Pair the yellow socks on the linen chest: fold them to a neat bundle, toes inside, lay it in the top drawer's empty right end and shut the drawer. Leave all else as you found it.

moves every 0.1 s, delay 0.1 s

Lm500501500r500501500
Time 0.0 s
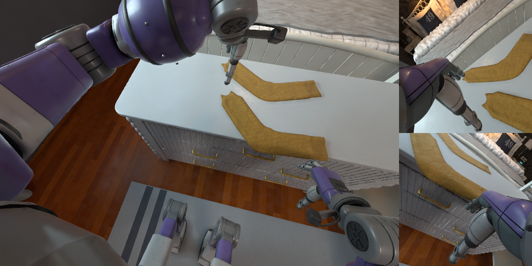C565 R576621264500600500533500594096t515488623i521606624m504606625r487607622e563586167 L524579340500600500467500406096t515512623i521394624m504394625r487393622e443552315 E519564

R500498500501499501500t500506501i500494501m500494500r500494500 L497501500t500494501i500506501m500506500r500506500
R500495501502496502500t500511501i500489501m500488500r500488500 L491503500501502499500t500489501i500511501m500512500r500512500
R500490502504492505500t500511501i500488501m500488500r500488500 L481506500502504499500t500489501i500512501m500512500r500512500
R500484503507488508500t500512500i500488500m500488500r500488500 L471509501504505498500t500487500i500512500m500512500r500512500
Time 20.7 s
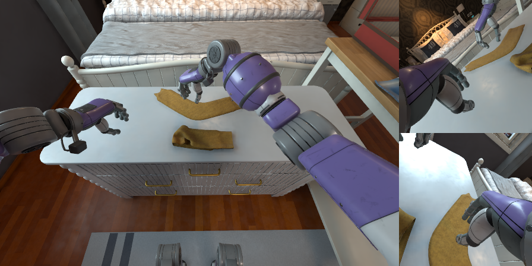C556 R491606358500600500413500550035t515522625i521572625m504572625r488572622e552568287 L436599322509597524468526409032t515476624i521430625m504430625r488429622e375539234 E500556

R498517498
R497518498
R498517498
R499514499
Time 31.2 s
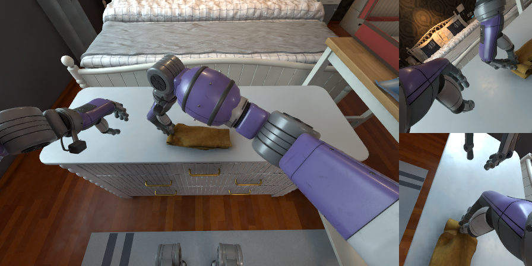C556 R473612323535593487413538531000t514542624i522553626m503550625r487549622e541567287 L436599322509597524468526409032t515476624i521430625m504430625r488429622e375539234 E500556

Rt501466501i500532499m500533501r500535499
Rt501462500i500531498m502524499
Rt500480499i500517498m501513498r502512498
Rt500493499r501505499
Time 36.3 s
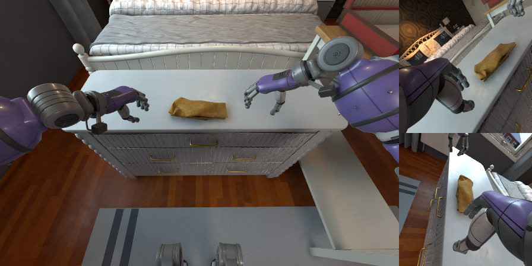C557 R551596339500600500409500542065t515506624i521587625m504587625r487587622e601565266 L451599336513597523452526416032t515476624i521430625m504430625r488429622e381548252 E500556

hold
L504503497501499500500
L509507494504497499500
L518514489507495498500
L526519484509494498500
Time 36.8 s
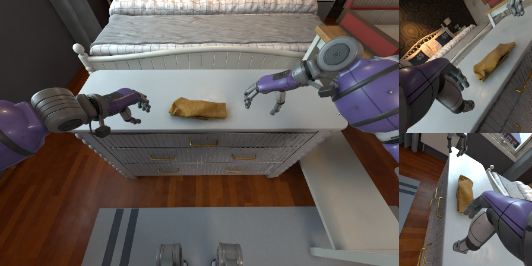C557 R551596339500600500409500542065t515506624i521587625m504587625r487587622e601565266 L453601335513596527455530416032t515476624i521430625m504430625r488429622e382553250 E500556

L533524480512492498500
L536526479515490497500
L538528479515489496500
L538529482515489497500e542559473
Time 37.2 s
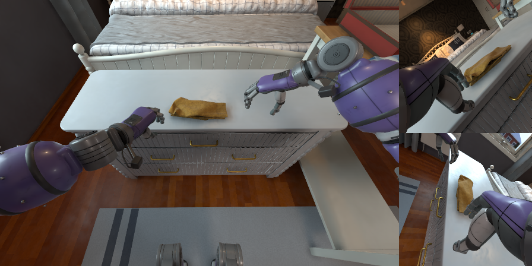C557 R550596339500600500409500542065t515506624i521587625m504587625r487587622e601565266 L465610327513590542465544417032t515476624i521430625m504430625r488429622e388569245 E500556

L538531484515490497500e549554471
L538532486515490497500e554548469
L537533491514490497500e556539475
L538534496514491497500e558531485
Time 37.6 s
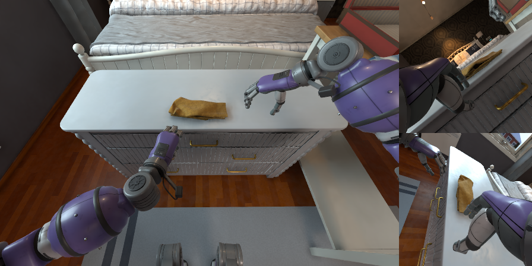C557 R550596339500600500409500542065t515506624i521587625m504587625r487587622e601565266 L481622321509578562481562424032t515476624i521430625m504430625r488429622e408592232 E500556

L537534503513492498500e557523497
L536535507512492497500e556517509
L532532511511493497500
L527530513509495498500
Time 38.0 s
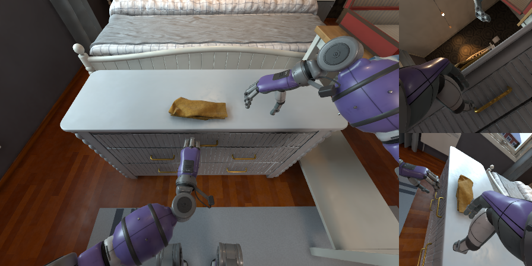C557 R551596339500600500409500542065t515506624i521587625m504587625r487587622e601566266 L499639322503563578495578437032t515476624i521430625m504430625r488429622e439604232 E500556

L518524514506496498500
L511519514503497499500
L505515515501499500500
L501512516
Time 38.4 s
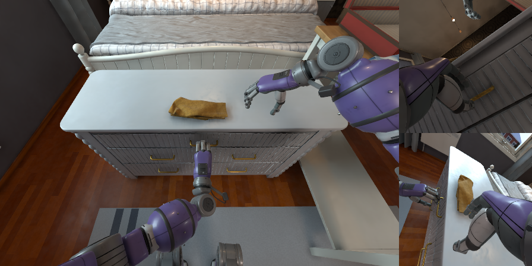C557 R550596339500600500409500542065t515506624i521587625m504587625r487587622e601565266 L506648329500556583500583444032t515476624i521430625m504430625r488429622e453604241 E500556

L499510514
L499509512
L500506508
L500503505
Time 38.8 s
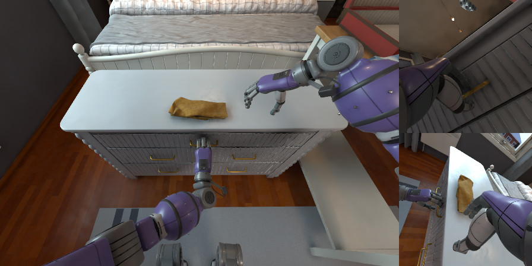C557 R551596339500600500409500542065t515506624i521587625m504587625r487587622e601565266 L506652334500556583500583444032t515476624i521430625m504430625r488429622e456602245 E500556

L500502502
hold
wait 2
Lt500495500i500505500m500505500r500505500
hold
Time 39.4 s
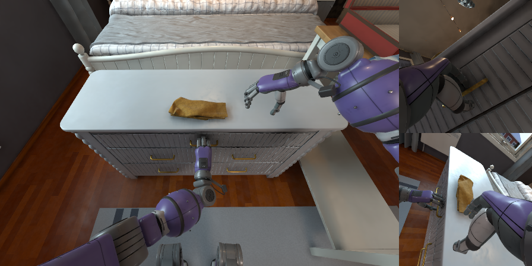C557 R551596339500600500409500542065t515506624i521587625m504587625r487587622e601565266 L506653335500556583500583444032t515476624i521430625m504430625r488429622e458602246 E500556

Lm500505500r500505500
Lt500496500i500505500m500505500r500505500
Lt500496500i500505500m500505500r500505500
Li500505500m500505500r500505500
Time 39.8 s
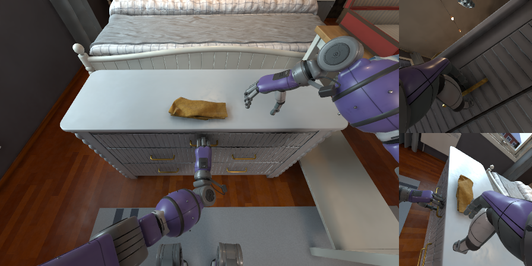C557 R551596339500600500409500542065t515506624i521587625m504587625r487587622e601565266 L506653335500556583500583444021t515471624i521435625m504435625r488435622e458602246 E500556

Lt500496500i500505500m500505500r500505500
Lt500496500i500505500m500505500r500505500
Lt500496500i500505500m500505500r500505500
Lt500496500i500505500m500505500r500501500
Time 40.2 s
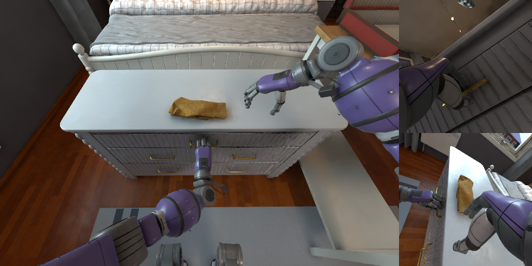C557 R551596339500600500409500542065t515506624i521587625m504587625r487587622e601565266 L506653335500556583500583444010t515466624i521441625m504442625r488441622e458602246 E500556

Lt499496500i500506500m500505500
Lt499496500i500500499m500500499
Lt500496500i500500499m500499499
Lt500495500
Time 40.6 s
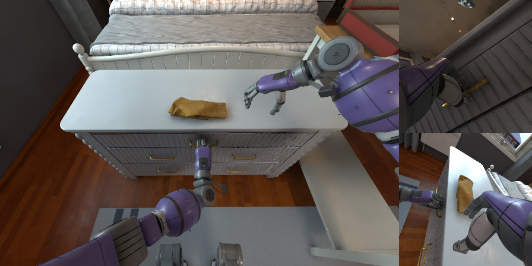C557 R551596339500600500409500542065t515506624i521587625m504587625r487587622e601565266 L506653335500556583500583444003t515462624i521444626m504445626r488442622e458602246 E500556

Lt501495498i500506499m500503499r500502499
Lt502483492i499514495m500508497r500504498
Lt504472486i498520492m501511496r501506498
Lt504470484i498520491m501511495
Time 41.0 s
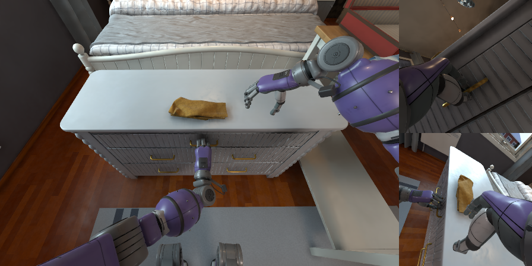C557 R551596339500600500409500542065t515506624i521587625m504587625r487587622e601565266 L506653336500556583500583444000t515459624i521445626m504445625r487442621e458602246 E500556

Lm501509496
Li502520491m500507496r500505498
Lt503473486
hold
hold
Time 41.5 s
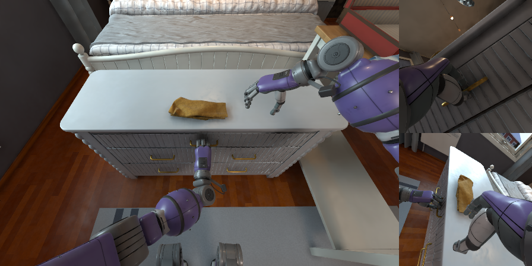C557 R551596339500600500409500542065t515506624i521587625m504587625r487587622e601565266 L506653336500556583500583444000t516457623i521446625m504448624r487444621e458602246 E500556

hold
Le496498507
Le493496514
Le493495514
Le495495514
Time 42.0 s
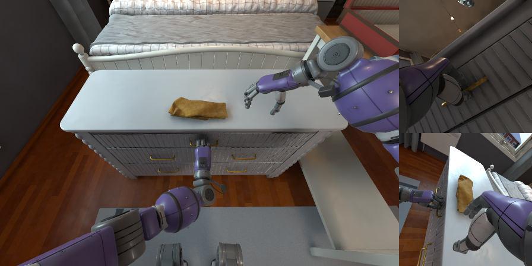C557 R551596339500600500409500542065t515506624i521587625m504587625r487587622e601565266 L506654336500556583500583444000t516457623i521446625m504448624r487444621e457601250 E500556

Le496495514
Le496495514
R497500501 L501498496
R491500502500499500500 L501498493
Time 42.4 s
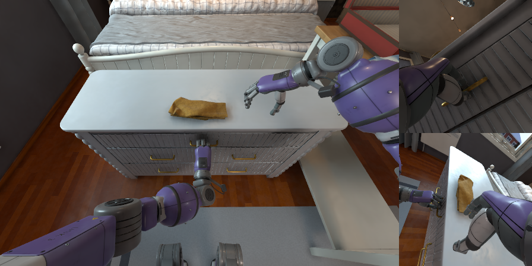C557 R550596339500600500409500542065t515506624i521587625m504587625r487587622e601565266 L506654336500556583500583444000t516457623i521447625m504448624r487444621e456598256 E500556

R481501505500497500500 L501497486e493502497
R471503510500495500500 L501498476e489504493
R461504513500494500500 L501498465
R455504515501493500500 L501498456
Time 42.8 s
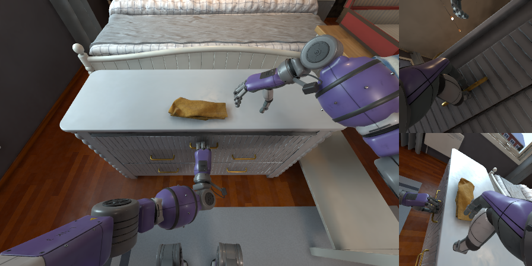C557 R541598343500600500407500537065t515506624i521587625m504587625r487587622e595567270 L506654331500556583500583444000t516456623i521446626m504447625r487443622e454598256 E500556

R452504516501492500500 L501498451
R450504516500492500500 L501498448
R451505516500493500500 L501498448
R450505517501493500500 L501498447e491506478
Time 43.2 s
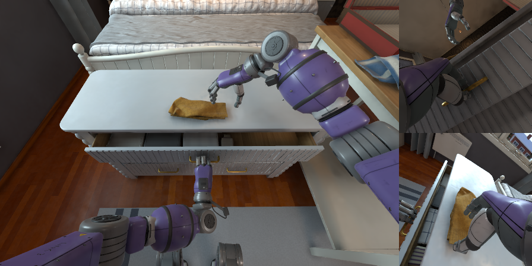C557 R520600350500600499403500526065t515506624i521587625m504587625r487587622e580567282 L506654313500556583500583444000t516456623i521446626m504447625r487443622e448601248 E500556

R454504515501493500500 L501498447
R460503513501493500500 L501498448
R470502510501495500500 L501498450
R479502506501497500500 L501499454
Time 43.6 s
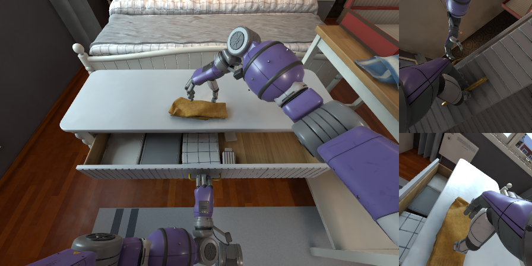C557 R501602357500600499401500516065t515506624i521587625m504587625r487587622e561563291 L506654295500556583500583444000t516456623i521446626m504447625r487443622e445604239 E500556

R490501503 L501499463
R497500501 L501498472
L501498481
R500499499
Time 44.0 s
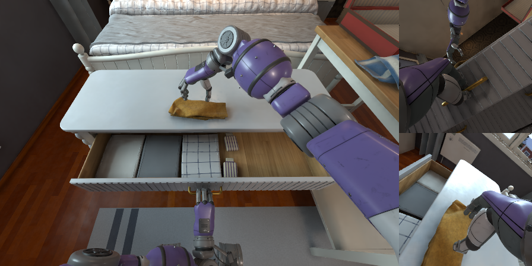C557 R497603358500600500401500514065t515506624i521587625m504587625r487587622e555561294 L506654284500556583500583444000t516456623i521445626m504447625r487443622e445605233 E500556

hold
hold
R500501499
R500509499
R500518499
